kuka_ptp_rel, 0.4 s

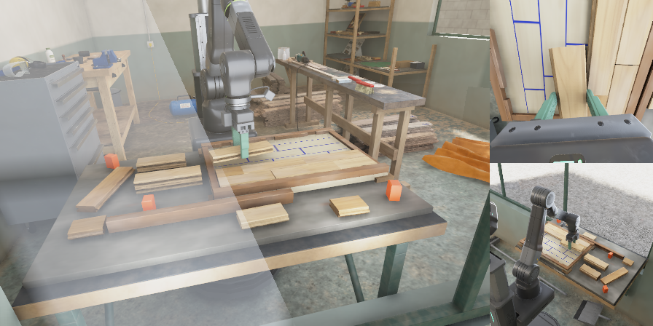R joints -7 33 96 0 51 90, 505 -8 880, 0 0 -100, 99 12 0, 55. Torso joints 400. Base. Camera 1297 -157 1226, -88 18 -43, 22 97 -5

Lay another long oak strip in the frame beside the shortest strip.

PTP_REL {A1 -1.27, A2 -0.64, A3 2.16, A4 -0.04, A5 -1.54, A6 6.42}
GRIP(45.4)
